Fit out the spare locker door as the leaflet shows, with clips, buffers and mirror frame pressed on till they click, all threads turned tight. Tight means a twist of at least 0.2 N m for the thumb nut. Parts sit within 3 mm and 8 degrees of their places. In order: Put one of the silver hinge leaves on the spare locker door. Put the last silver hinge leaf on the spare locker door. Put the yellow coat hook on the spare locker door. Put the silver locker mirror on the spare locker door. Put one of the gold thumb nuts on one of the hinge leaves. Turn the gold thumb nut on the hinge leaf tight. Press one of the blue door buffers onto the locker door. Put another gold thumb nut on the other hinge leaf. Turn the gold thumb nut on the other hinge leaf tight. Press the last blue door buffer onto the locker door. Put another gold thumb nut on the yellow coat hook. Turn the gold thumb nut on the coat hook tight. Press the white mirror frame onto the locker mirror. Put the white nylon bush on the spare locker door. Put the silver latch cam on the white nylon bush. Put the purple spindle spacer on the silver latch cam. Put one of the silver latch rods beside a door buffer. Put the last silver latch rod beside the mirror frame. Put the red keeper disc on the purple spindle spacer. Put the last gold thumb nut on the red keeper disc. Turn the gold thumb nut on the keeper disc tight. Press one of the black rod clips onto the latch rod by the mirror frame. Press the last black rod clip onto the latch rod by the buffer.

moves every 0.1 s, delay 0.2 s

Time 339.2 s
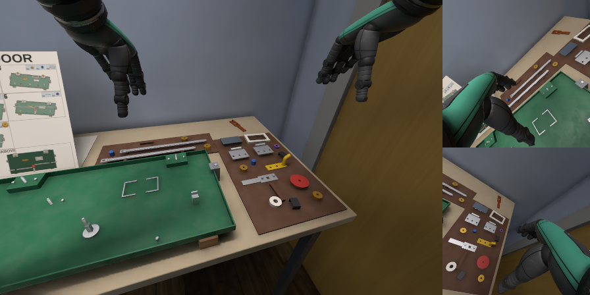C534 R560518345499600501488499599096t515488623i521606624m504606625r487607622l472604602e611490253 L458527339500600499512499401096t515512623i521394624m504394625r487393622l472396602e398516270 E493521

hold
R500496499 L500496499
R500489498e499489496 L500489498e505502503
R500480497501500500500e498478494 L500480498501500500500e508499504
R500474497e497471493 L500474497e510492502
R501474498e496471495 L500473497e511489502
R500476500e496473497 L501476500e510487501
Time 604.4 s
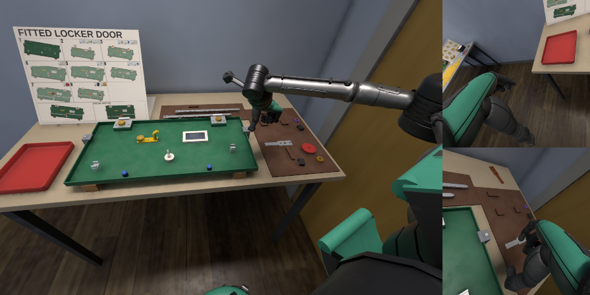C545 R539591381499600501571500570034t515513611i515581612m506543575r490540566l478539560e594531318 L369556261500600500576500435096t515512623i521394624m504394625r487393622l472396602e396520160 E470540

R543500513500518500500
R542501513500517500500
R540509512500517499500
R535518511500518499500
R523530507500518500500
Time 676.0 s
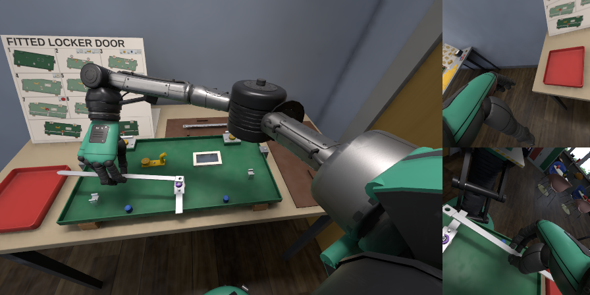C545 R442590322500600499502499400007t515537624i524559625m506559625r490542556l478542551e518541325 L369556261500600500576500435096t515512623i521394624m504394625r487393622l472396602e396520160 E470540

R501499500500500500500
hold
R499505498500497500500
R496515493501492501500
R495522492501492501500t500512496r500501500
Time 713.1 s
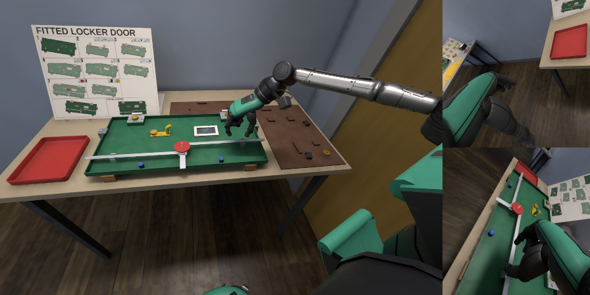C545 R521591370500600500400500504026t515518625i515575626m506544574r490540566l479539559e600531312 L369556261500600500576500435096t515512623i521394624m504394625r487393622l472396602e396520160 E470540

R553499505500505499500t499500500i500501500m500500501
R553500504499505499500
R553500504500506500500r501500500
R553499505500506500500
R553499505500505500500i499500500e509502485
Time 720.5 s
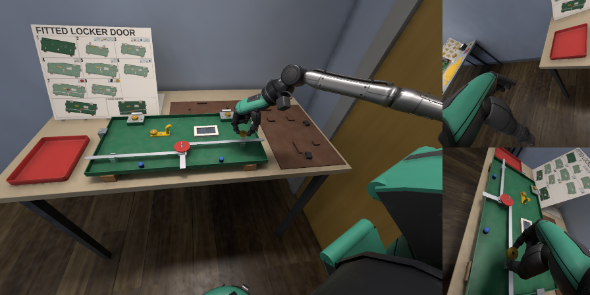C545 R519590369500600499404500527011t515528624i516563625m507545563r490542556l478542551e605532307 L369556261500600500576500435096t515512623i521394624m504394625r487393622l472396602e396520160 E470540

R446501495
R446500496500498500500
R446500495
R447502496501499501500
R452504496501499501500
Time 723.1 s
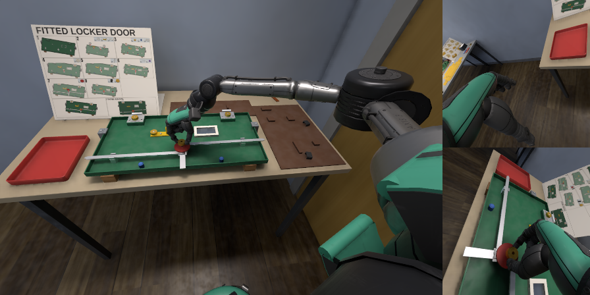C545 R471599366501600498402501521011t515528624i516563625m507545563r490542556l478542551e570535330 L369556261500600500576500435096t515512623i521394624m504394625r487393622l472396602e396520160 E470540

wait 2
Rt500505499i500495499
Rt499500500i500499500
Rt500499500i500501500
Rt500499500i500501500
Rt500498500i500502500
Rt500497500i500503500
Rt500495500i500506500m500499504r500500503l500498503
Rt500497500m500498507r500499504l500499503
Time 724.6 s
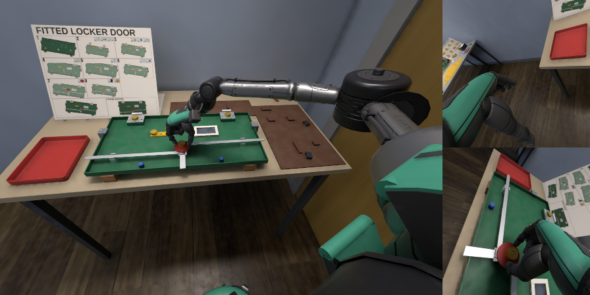C545 R471600366501600498402501521020t515522624i515572625m507543571r490540563l478540556e570536330 L369556261500600500576500435096t515512623i521394624m504394625r487393622l472396602e396520160 E470540

R489500494
R488500493501500500500l501500501
R487500495t502504500
R487500498t503507500l500499501
R487500503t502511500l500499501
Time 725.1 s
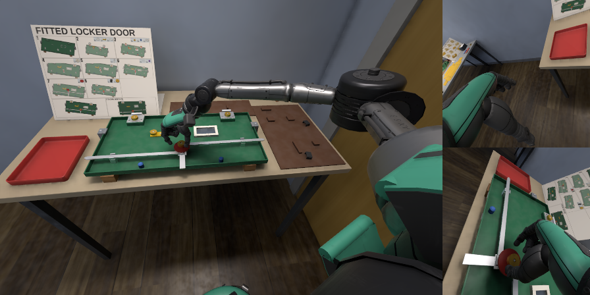C545 R467600364499600500402499521027t513515625i515572625m506543574r490540566l478540558e568536330 L369556261500600500576500435096t515512623i521394624m504394625r487393622l472396602e395520160 E470540

R490500508t500513499
R494500512t496513499e491498502
R500500514t493510498
R505500514t491504499
R509500511t492498500
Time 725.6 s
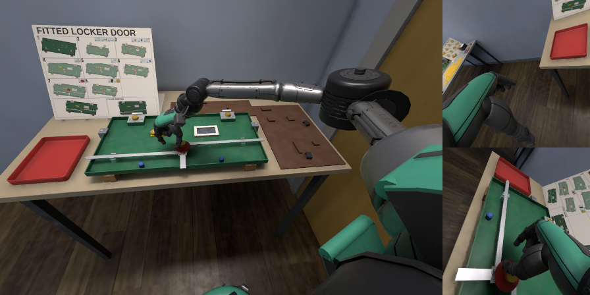C545 R462600366499600500402499521018t522524624i515572625m506543574r490540566l478539560e563536332 L369556261500600500576500435096t515512623i521394624m504394625r487393622l472396602e396520160 E470540

R512501507t494494500
R512500501t497493501
R511500496t499490501
R510500492t502489502
R506501488t504489502
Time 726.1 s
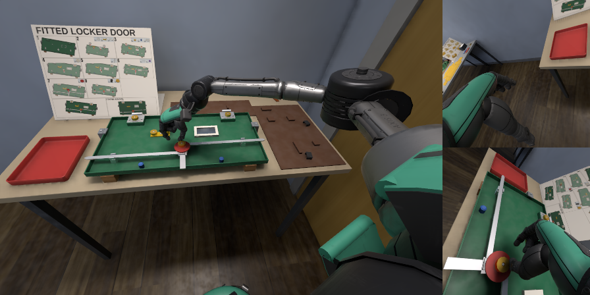C545 R465600370499600501402499521012t511530622i515572625m506543574r490540566l478539560e565536331 L369556261500600500576500435096t515512623i521394624m504394625r487393622l472396602e396520160 E470540

R502501487t506492502
R497500488t508496501
R492499490t508500500
R489499494t505503500
R488499499t503506500
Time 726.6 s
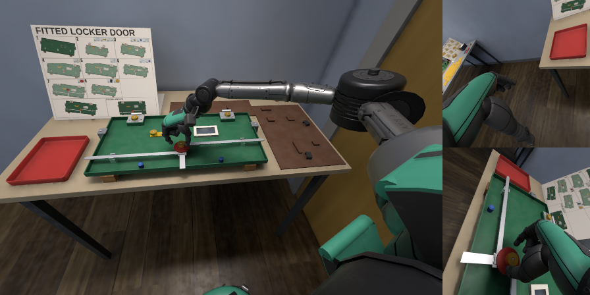C545 R468600365499600501402499521027t513516625i515572625m506543574r490540566l478539560e568536330 L369556261500600500576500435096t515512623i521394624m504394625r487393622l472396602e395520160 E470540

R489500504t500507500
R491500508t498509499
R495500511t496510499
R500500513t493509499
R504500514t490506499
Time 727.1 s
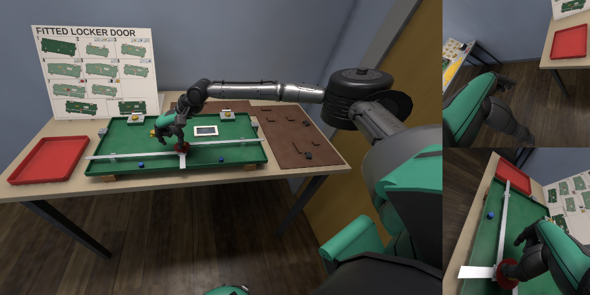C545 R462600365499600500402499521026t522516625i515572625m506543574r490540566l478539560e563536332 L369556261500600500576500435096t515512623i521394624m504394625r487393622l472396602e396520160 E470540

R509501512t488501499
R513502508t490496500
R514501502t493493501e510497498
R513501496t496490501
R510501492t500489502
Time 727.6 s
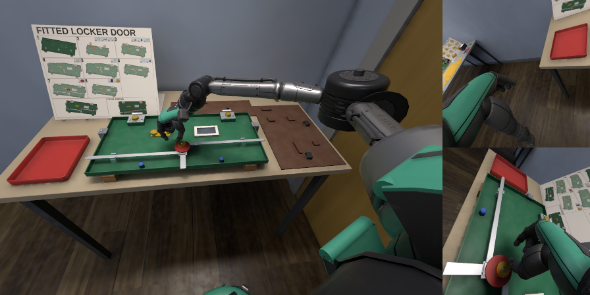C545 R464600370499600501402499521011t513531622i515572625m506543574r490540566l478539560e564537331 L369556261500600500576500435096t515512623i521394624m504394625r487393622l472396602e396520160 E470540

R507501489t503489502
R504501490t506491502
Rt508495501
Rt507499500
Rt505502500
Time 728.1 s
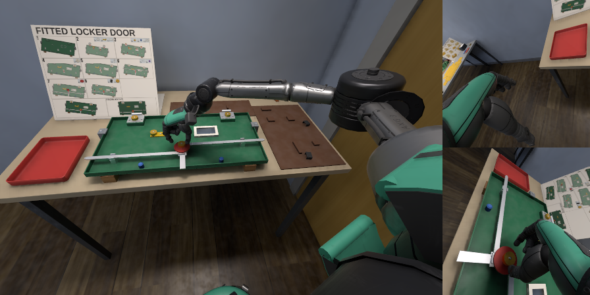C545 R468600367499600501402499521025t509517624i515572625m506543574r490540566l478539560e568536330 L369556261500600500576500435096t515512623i521394624m504394625r487393622l472396602e396520160 E470540

Rt503504500
Rt502505500
R499499499t502506500
R497499495
R494499492t502507499
R490500493t502508499
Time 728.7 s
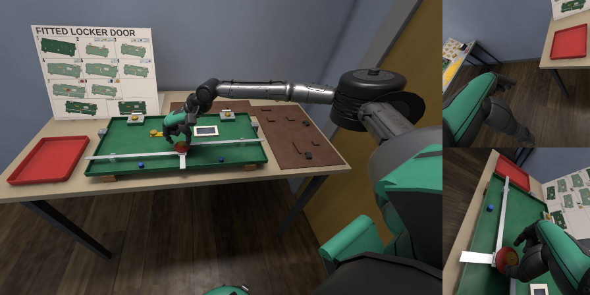C545 R468600366499600501402499521026t516517625i515572625m506543574r490540566l478539560e568536330 L369556261500600500576500435096t515512623i521394624m504394625r487393622l472396602e396520160 E470540

R487500496t502509499
R487499501t500510499
R489499506t498511499
R493499510t496510499
R497500513t494506499
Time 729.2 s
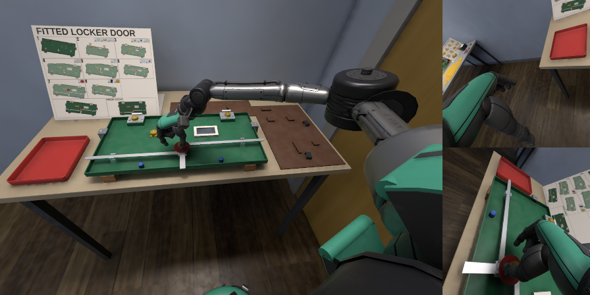C545 R464600364500600500402499521024t520518625i515572625m506543574r490540566l478539560e565536331 L369556261500600500576500435096t515512623i521394624m504394625r487393622l472396602e395520160 E470540

R502500513t493502499
R507501511t493498500
R510500507t496495500
R512500504t497492501
R512501499t498490501e510496498
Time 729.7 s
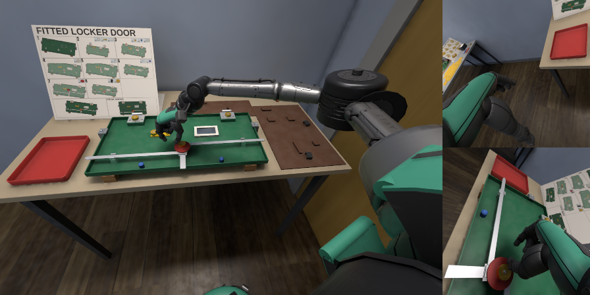C545 R463600369499600500402499521012t515531623i515572625m506543574r490540566l478539560e563537331 L369556261500600500576500435096t515512623i521394624m504394625r487393622l472396602e396520160 E470540

R511501494t500489502
R508501490t502488502
R504500487t505490502
R499500487t507494501
R494499489t507498501
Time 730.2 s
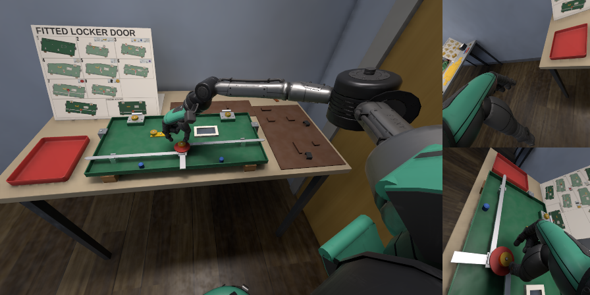C545 R468600368499600501402499521020t509522624i515572625m506543574r490540566l478539560e567536330 L369556261500600500576500435096t515512623i521394624m504394625r487393622l472396602e396520160 E470540

R490499493t504501500
R488500496t503504500
R489500502t501506499
R490499506t500509499
R493499510t497510499
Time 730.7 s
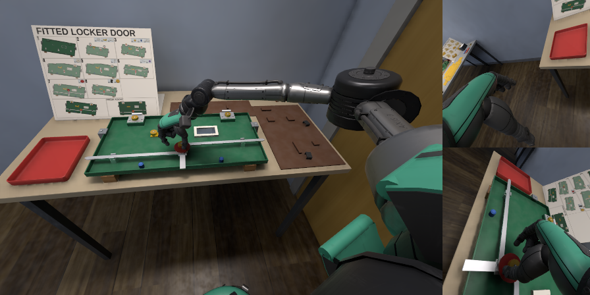C545 R465601364499600501402499521030t517513625i515572625m506543574r490540566l478539560e566536331 L369556261500600500576500435096t515512623i521394624m504394625r487393622l472396602e396520160 E470540

R497499513t494511499
R502500514t491510499
R506500515t490508499
R511500512t487501500
R513501506t489496500
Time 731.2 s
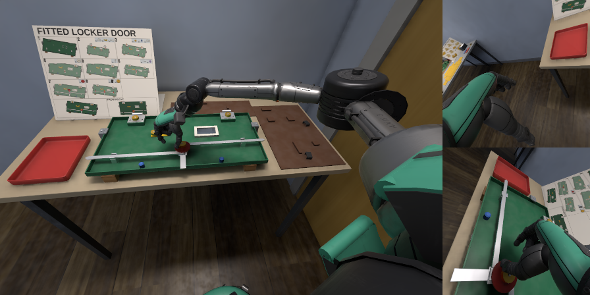C545 R462600367499600500402499521017t525525624i515572625m506543574r490540566l478539560e562537332 L369556261500600500576500435096t515512623i521394624m504394625r487393622l472396602e396520160 E470540

R510501502t491493501
Rt495490501
Rt503494501
R500500500t506497501
Rt507498501
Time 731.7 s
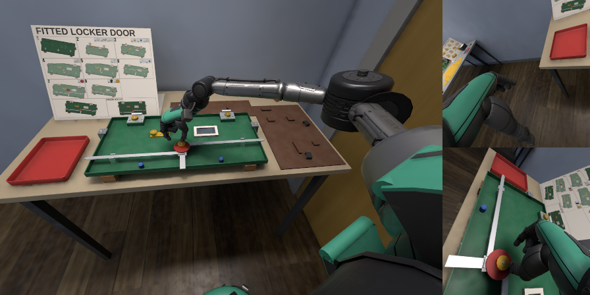C545 R465600370499600501402499521018t509525623i515572625m506543574r490540566l478539560e564537331 L369556261500600500576500435096t515512623i521394624m504394625r487393622l472396602e395520160 E470540

R503500498t506498501
R504500496t506498501
R505500494t507497501
R505500493
R503500493t508497500
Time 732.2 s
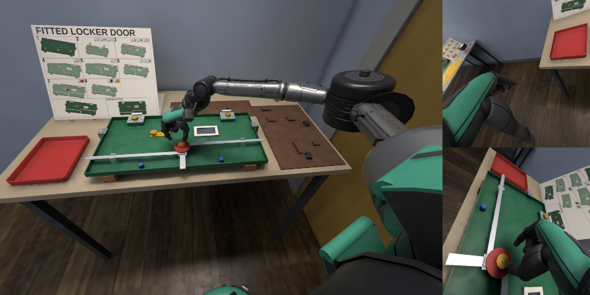C545 R466600370499600501402499521019t512523624i515572625m506543574r490540566l478539560e565537331 L369556261500600500576500435096t515512623i521394624m504394625r487393622l472396602e396520160 E470540

R501500492
R500500491t508500500
R500500492t508502500
R498500493e501496500
R496499493t505505500
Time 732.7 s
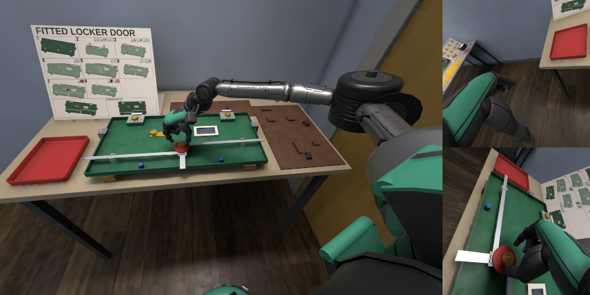C545 R468600367499600501402499521025t514517624i515572625m506543574r490540566l478539560e568537330 L369556261500600500576500435096t515512623i521394624m504394625r487393622l472396602e396520160 E470540

R496499495t501506500
R496499495t500507500
R495499497t499507499
R494499499t497506499
R493500499t496505499
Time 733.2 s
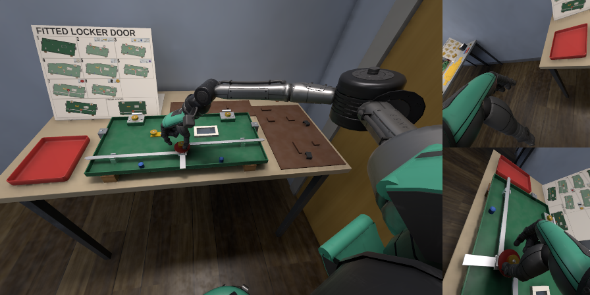C545 R467600364499600501402499521023t521519625i515572625m506543574r490540566l478539560e568536330 L369556261500600500576500435096t515512623i521394624m504394625r487393622l472396602e396520160 E470540

R493500500t495506499
R494499502t495506499
R495499504t494506499
R495500505t493504499
R496500506t492503499
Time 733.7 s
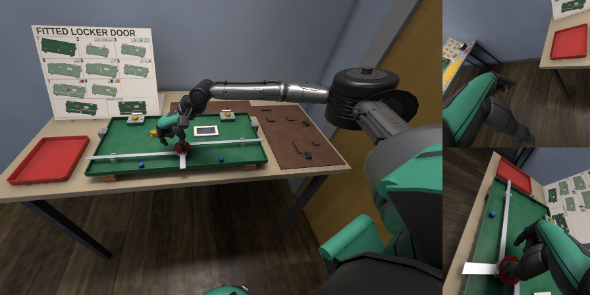C545 R464600364499600500402499521020t520522624i515572625m506543574r490540566l478539560e565536331 L369556261500600500576500435096t515512623i521394624m504394625r487393622l472396602e396520160 E470540

R498500507t492502499
R499500508t491501499
R500500509t490499500
R501500509t489497500
R503501508t493495500
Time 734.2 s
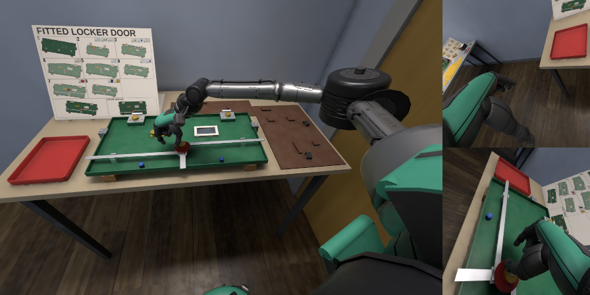C545 R462600365499600500402499521016t519526624i515572625m506543574r490540566l478539560e563536332 L369556261500600500576500435096t515512623i521394624m504394625r487393622l472396602e396520160 E470540

R505501506t497494501
R505501505t499493501
R505501504t501493501
R505500502t503493501
R506500501t504493501
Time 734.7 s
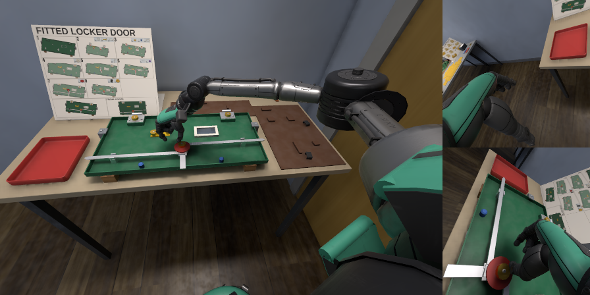C545 R463600369499600501402499521018t509525623i515572625m506543574r490540566l478539560e562537332 L369556261500600500576500435096t515512623i521394624m504394625r487393622l472396602e396520160 E470540

R507501501
R508501500t505491501
R506500498t505494501
R505499496t506496501
R505500495t506497501
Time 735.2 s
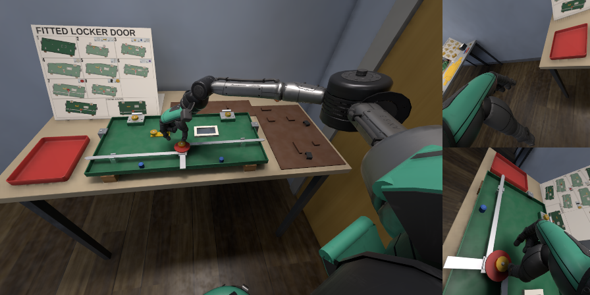C545 R465600370499600501402499521022t511520624i515572625m506543574r490540566l478539560e564537331 L369556261500600500576500435096t515512623i521394624m504394625r487393622l472396602e396520160 E470540

R504499494t507499501
R503499495t505502500
R501499494t505504500
R500500493t504505499
R500499494t503506499
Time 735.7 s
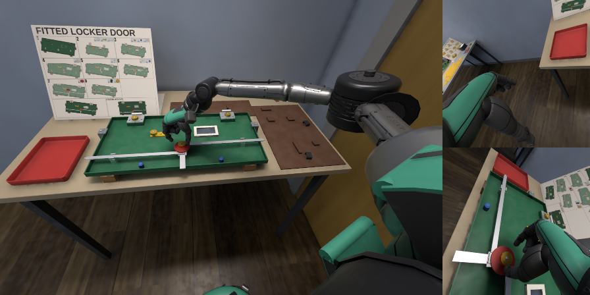C545 R468600368499600501402499521027t515515625i515572625m506543574r490540566l478539560e567537330 L369556261500600500576500435096t515512623i521394624m504394625r487393622l472396602e396520160 E470540

R499499495t501507499e501496500
R497499495t501507499
R495499495t501507499
R494499495t502508499
R493499495t502510499
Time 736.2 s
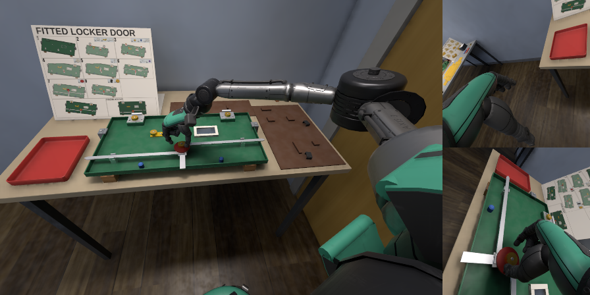C545 R468600366499600501402499521025t516517625i515572625m506543574r490540566l478539560e568536330 L369556261500600500576500435096t515512623i521394624m504394625r487393622l472396602e396520160 E470540

R492499496t503511499
R491499498t503512499
R491499499t503514499
R491499501t502516498
R491499503t501517498
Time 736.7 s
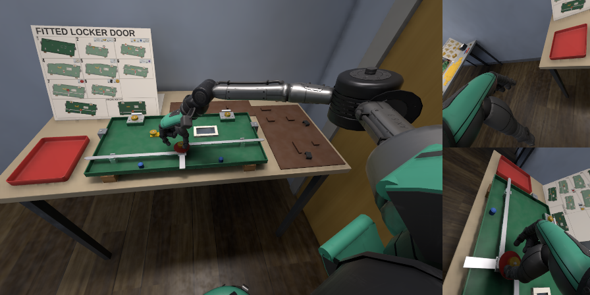C545 R466601364500600501402500521028t515515625i515572625m506543574r490540566l478539560e566536331 L369556261500600500576500435096t515512623i521394624m504394625r487393622l472396602e395520160 E470540

R493499505t498513498
R495499506t496506499
R497500505t497495501
R499500505t498491501
R499500505t499491501
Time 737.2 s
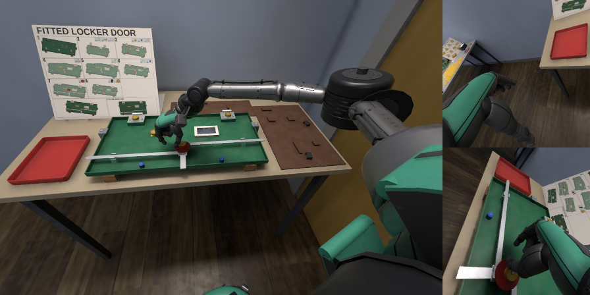C545 R463600365499600501402499521011t517532623i515572625m506543574r490540566l478539560e564536331 L369556261500600500576500435096t515512623i521394624m504394625r487393622l472396602e396520160 E470540

R500500506t498490501
R503500506t497490501
R505501506t496491501
R506501507t495490501
R507502507t494489501
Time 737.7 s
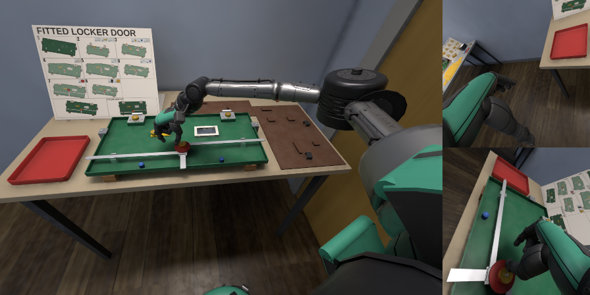C545 R462600367499600501402499521016t518526624i515572625m506543574r490540566l478539560e562537332 L369556261500600500576500435096t515512623i521394624m504394625r487393622l472396602e396520160 E470540

R509502506t493487501
R511502505t492486501
R500501501500500500500t491484501
Rt489481502
Rt490482501
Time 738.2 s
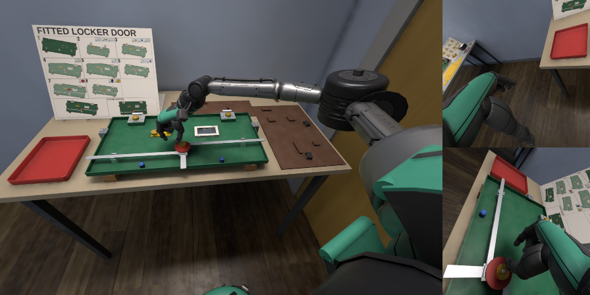C545 R463600369499600500402499521013t520529623i515572625m506543574r490540566l478539560e563537332 L369557261500600500576500435096t515512623i521394624m504394625r487393622l472396602e396520160 E470540

hold
Rt491483500
hold
R504502503
R502499502500499499500t491483500
R501495500500497499500t491483500
